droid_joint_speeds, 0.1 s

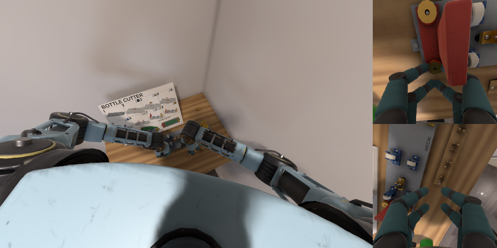R joints 31 9 -79 91 32 -89 -159, 307 41 131, 0 0 -100, -57 -82 0, 22, tips 19 -19 131, 19 19 131, -19 19 131, -19 -19 131. L joints 36 47 -100 102 -145 57 15, 264 188 36, 0 0 -100, 47 -88 0, 19, tips 18 17 130, 19 -17 130, -19 -5 130, -19 5 130. Torso joints 945. Base. Camera 114 15 804, 44 10 -90, 22 -98 0

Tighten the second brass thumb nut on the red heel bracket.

[0.00, 0.00, 0.00, 0.00, 0.00, 0.00, 0.00, 0.80, 0.000, 0.000, 0.000, 0.000, 0.000, 0.000, 0.000, 0.000, 0.000, 0.000, 0.000, 0.000, 0.29, 0.03, -0.34, 0.01, 0.14, -0.15, -1.24, 0.97, 0.000, 0.000, 0.000, 0.000, 0.000, 0.000, 0.000, 0.000, 0.000, 0.000, 0.000, 0.000, -0.002, 0.000, 0.000, 0.00]
